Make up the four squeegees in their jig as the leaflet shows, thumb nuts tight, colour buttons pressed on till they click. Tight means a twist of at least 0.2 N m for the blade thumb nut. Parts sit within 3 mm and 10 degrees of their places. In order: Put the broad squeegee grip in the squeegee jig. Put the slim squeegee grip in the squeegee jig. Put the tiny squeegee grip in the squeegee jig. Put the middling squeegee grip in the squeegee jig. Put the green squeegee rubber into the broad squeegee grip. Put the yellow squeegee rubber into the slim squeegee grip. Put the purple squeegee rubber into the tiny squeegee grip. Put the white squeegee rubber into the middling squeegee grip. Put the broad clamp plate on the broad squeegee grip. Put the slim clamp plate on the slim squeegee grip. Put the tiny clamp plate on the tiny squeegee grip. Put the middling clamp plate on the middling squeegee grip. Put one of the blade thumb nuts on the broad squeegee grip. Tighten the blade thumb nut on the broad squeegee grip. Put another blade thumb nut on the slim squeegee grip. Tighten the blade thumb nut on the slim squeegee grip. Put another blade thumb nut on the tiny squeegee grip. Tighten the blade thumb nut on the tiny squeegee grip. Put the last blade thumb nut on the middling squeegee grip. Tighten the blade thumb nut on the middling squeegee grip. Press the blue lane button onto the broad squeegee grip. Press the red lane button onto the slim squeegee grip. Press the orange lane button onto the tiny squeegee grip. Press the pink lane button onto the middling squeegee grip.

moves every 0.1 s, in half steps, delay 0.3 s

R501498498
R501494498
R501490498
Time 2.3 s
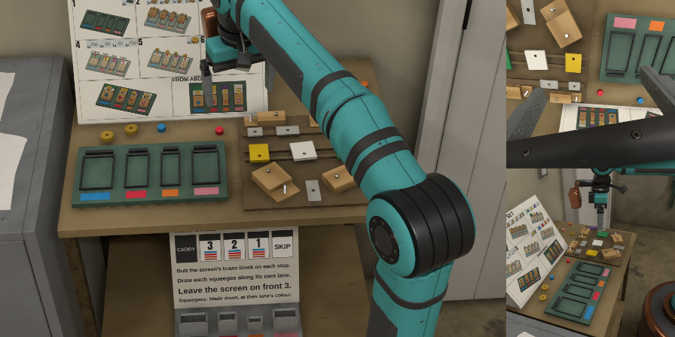C543 R493749565500600500407500463110

R506496496500520500500
R511512494500550500500
R519534491500586500500
R522550488500610500460
R525558487500624500460
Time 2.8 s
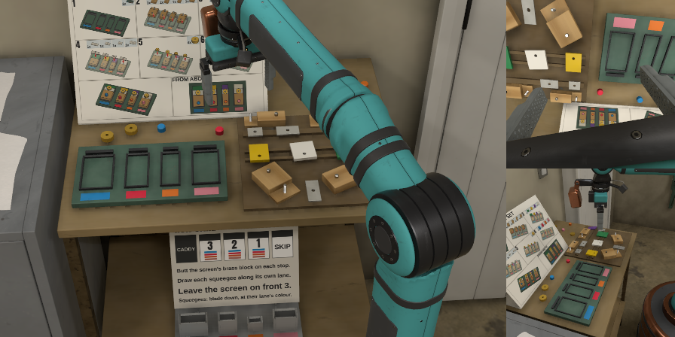C543 R493749565500600500406500465110

R526560485500628500460
R528560486500628500500
R527562487500628500500
R527564487501630498500
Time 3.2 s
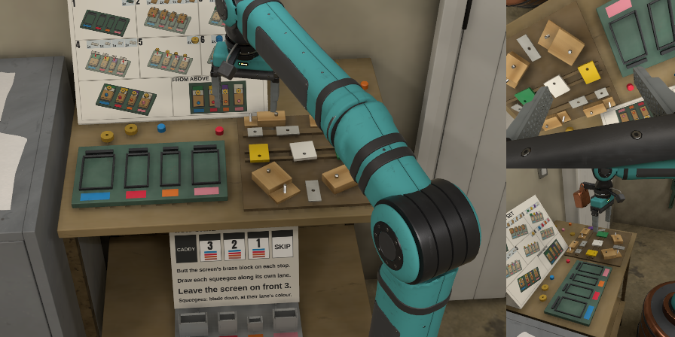C543 R496755563500600500401500514095

R525564487501630498500
R526564485501630498500
R526564485500628500500
R527566487500628500500
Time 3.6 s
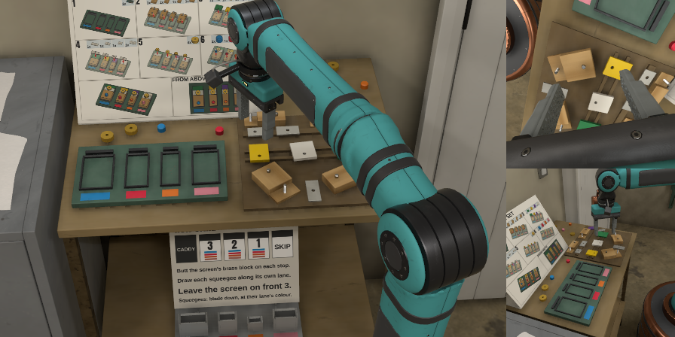C543 R501768561499600500448500586066

R527566487500628500500
R525562487500620500500
R521556487500604500500
R515540491500574500500
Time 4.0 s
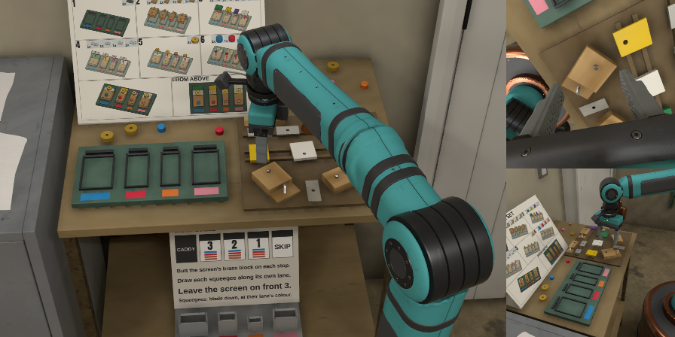C543 R505780559500600500524500597066

R509522495
R503506497500514500500
R501498498
hold
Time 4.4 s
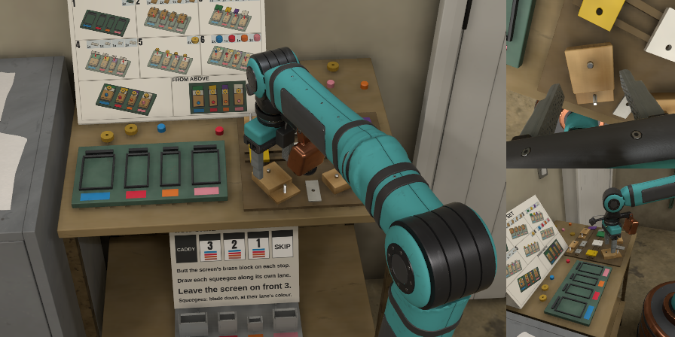C543 R509789557500600500575500566066

hold
hold
hold
R502496496
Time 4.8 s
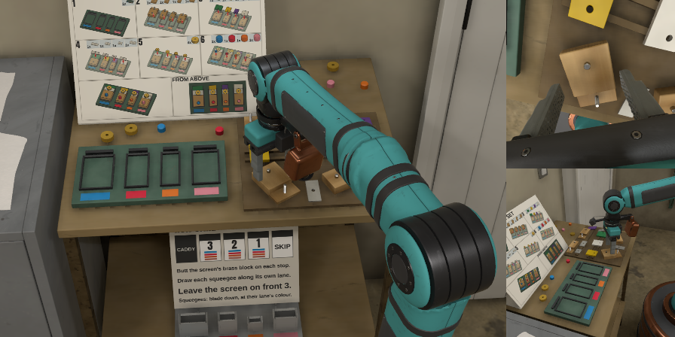C543 R509791557500600500582500557066

hold
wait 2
R501500498
R500508500
R500516500
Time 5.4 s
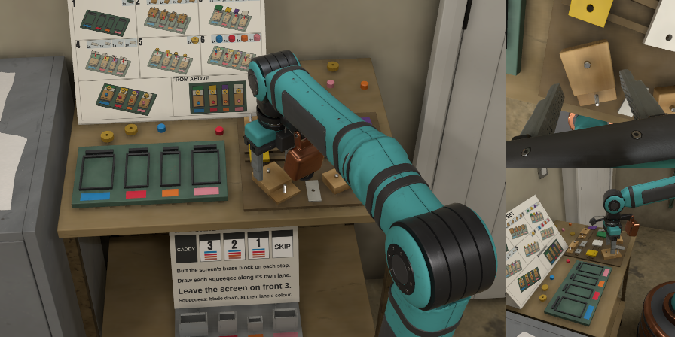C543 R509791557500600500582500557066

R499522502
R500522500
R500522500
R501522498
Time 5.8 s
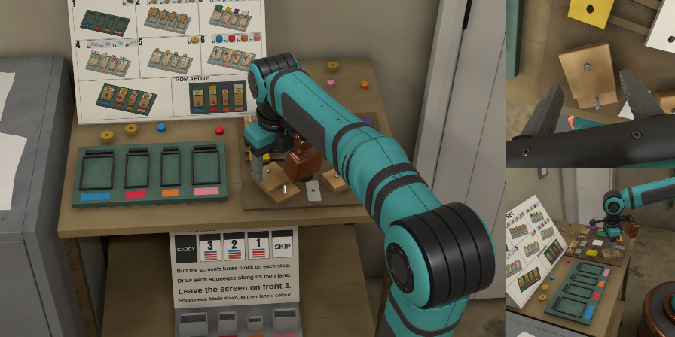C543 R509793557500600500582500557066

R501518498
R501512498
R501506498
hold
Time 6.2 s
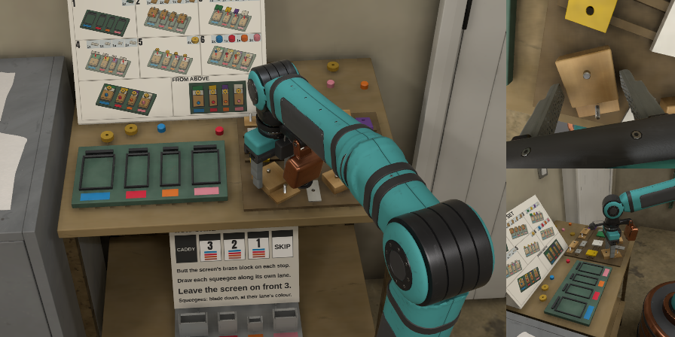C543 R509796557500600500582500557066

hold
hold
R501496498500500500460
R501498498500500500460
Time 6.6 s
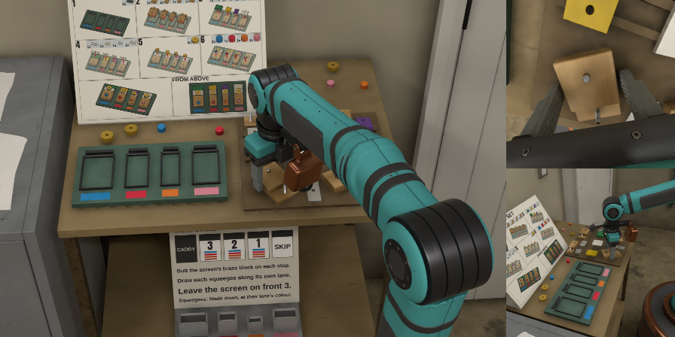C543 R509798557500600500582500557066

R501498498500500500460
R501498498500500500490
R501498498500500500490
R501498498500500500490
hold
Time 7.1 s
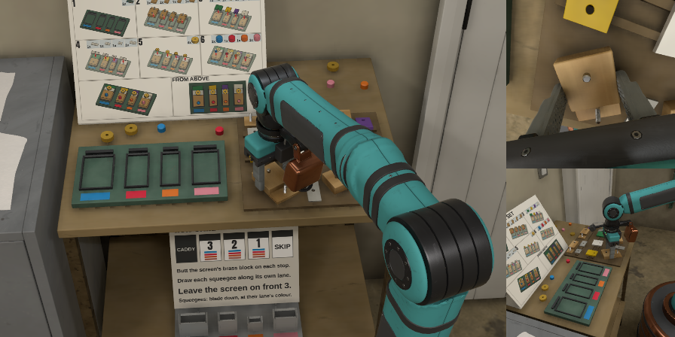C543 R509798557500600500582500557057

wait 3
R501488498
R496476498500496500500
R474464500500478500500
R445460501500454500500
R405462504500422500500
R377468505500398500500
R357476505499382502500
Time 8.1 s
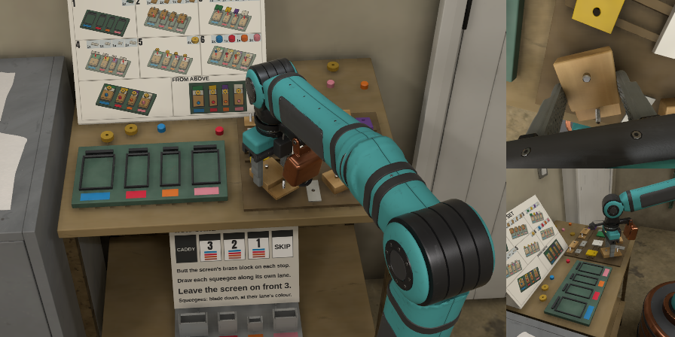C543 R507795557500600500578500563057

R353482504499378502500
R351486505501378503500
R351490503501378503500
R352492505501378503500
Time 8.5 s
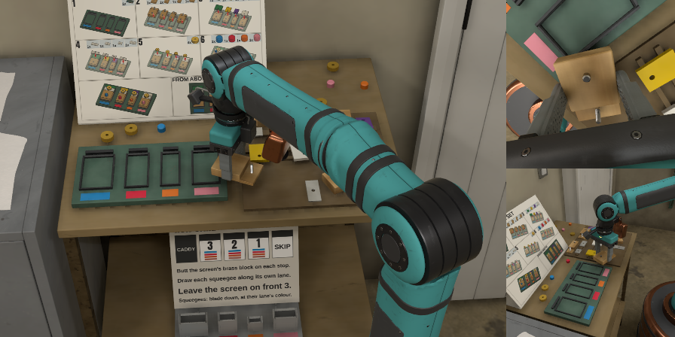C543 R486789558501600500528500596057

R352496505499378502500
R352498505499378502500
R352502505499378502500
R354506506501378503500
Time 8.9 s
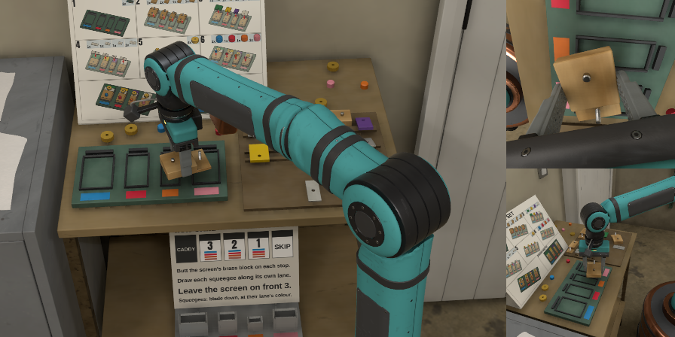C543 R460788559501600500455500590057

R359514506501382503500
R383522505501402503500
R412526502499426502500
R454518500499458502500
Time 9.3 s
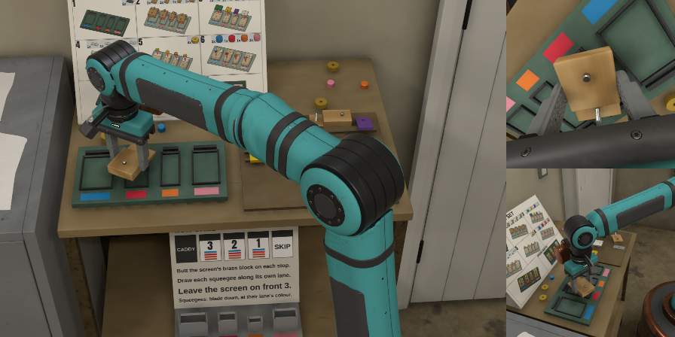C543 R434789560501600500407501536057

R482508501
hold
hold
hold
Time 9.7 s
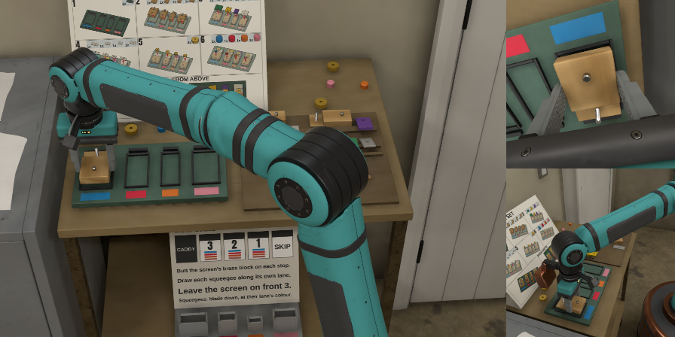C543 R419793561500600500400500495057

hold
hold
hold
R504496500
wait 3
R503500499
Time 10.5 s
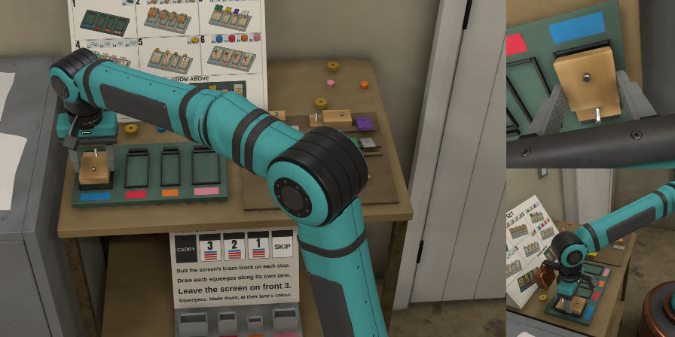C543 R419793561500600500400500493057

R503504499
R503508499
R503510499
R503510499
R503508499
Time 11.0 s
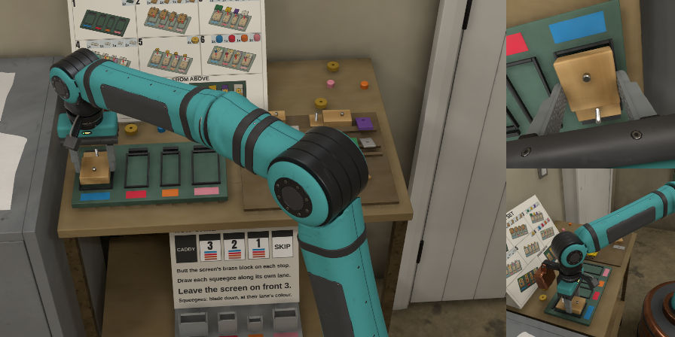C543 R419794561500600500400500494057

hold
hold
hold
R503498499500500500514
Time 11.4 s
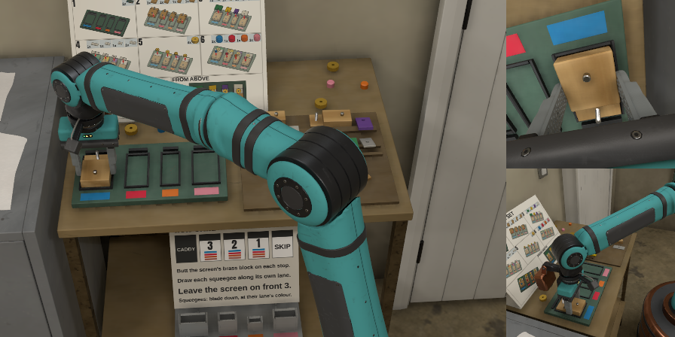C543 R419796561500600500400500494057

R503498499500500500509
hold
hold
hold
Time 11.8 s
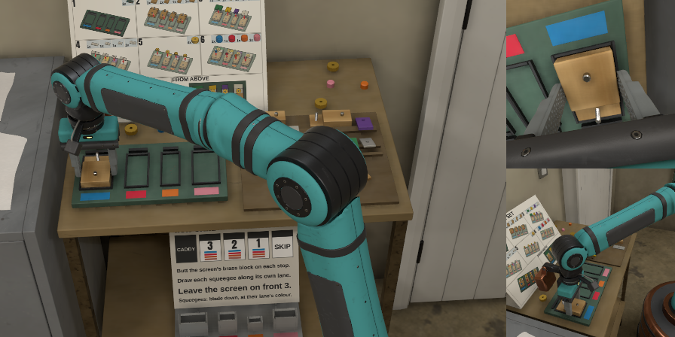C543 R419796561500600500400500494061

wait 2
R503484499
R503472499
R503460499
R506456500500498500500
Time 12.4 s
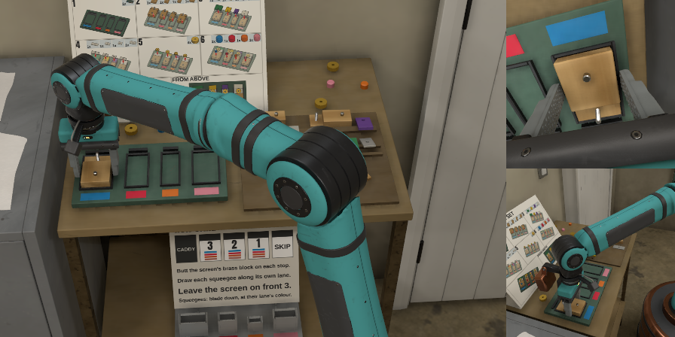C543 R419796561500600500400500494066

R529456508500490500500
R557458519500480500500
R595464533500468500500
R621472542500458500482
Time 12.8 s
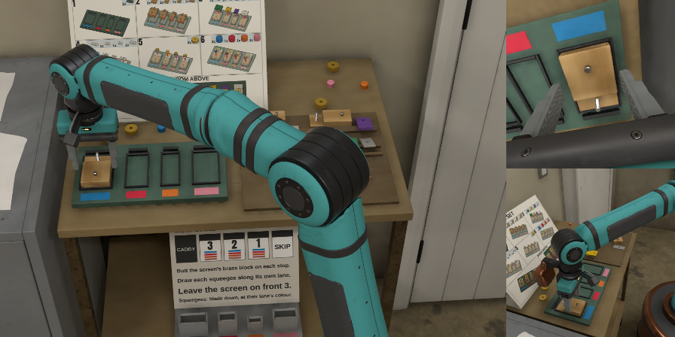C543 R419791561500600500400500493066

R639480545500452500500
R645484548500450500500
R645488548500450500500
R644492549500450500500
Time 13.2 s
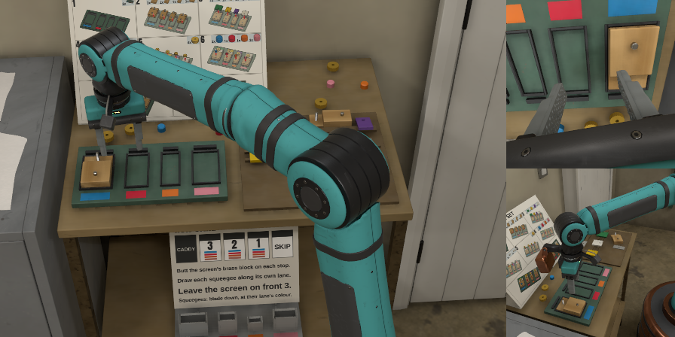C543 R436785567500600500404500473050

R644494549502450501500
R644496549503450499500
R646496550503450499500
R647498548501448498500
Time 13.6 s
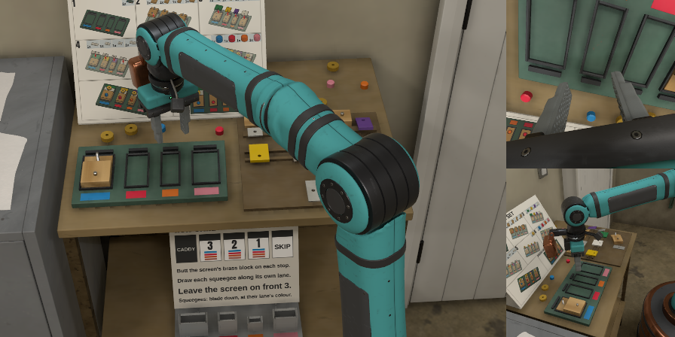C543 R458783574499600499414499449048

R644500549501448498500
R645502548501450498500
R644504549501450498500
R644506549501450498500
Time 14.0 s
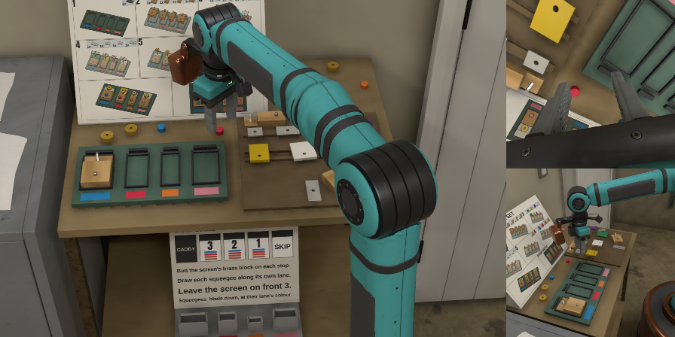C543 R486783585499600500437499422048

R644508549501450498500
R642512549501450498500
R642516549501450498500
R638520549501452498500
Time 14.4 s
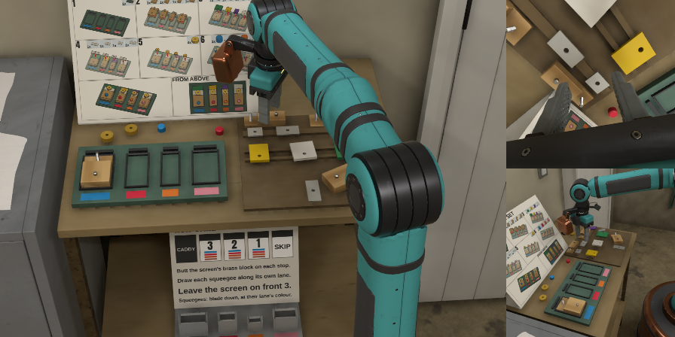C543 R508784592499600500460499408048

R616524540501460498500
R585528529501470498500
R546522515
R519510506
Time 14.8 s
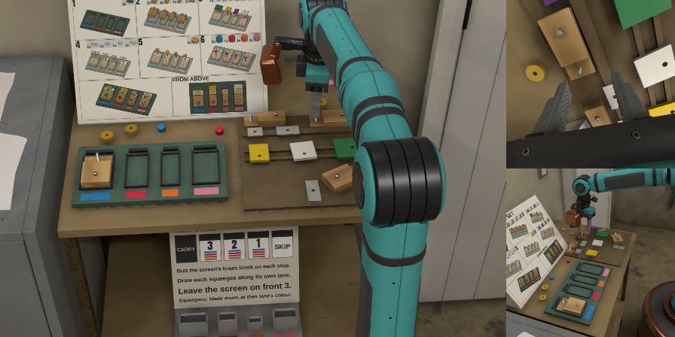C543 R532786601499600500489500401048

R504500500501498498500
hold
hold
R496508498
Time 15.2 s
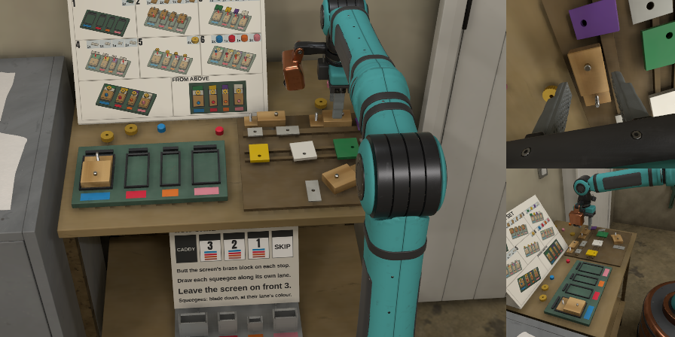C543 R544791605499600500503500400048

R494518498
R496524498
R498522499
R499520497
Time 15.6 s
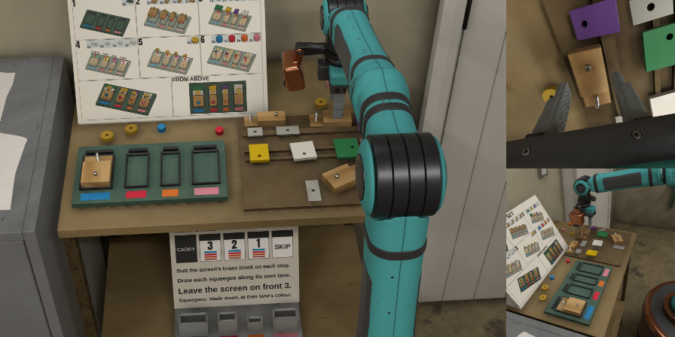C543 R544791605500600500503500400048

R499520497
R499518497
R501512498
R501506498
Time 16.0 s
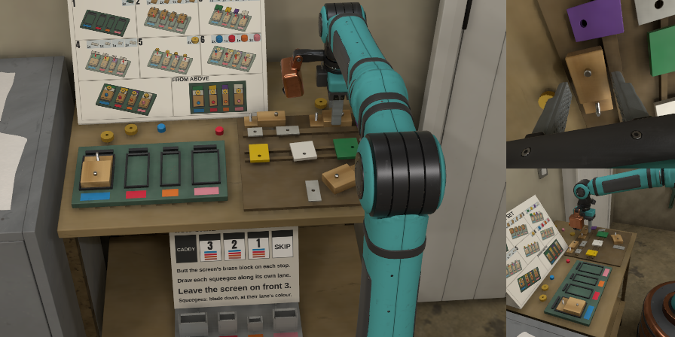C543 R543796605500600500503500400048

hold
hold
R499498497501500498460
R499498497501500498460
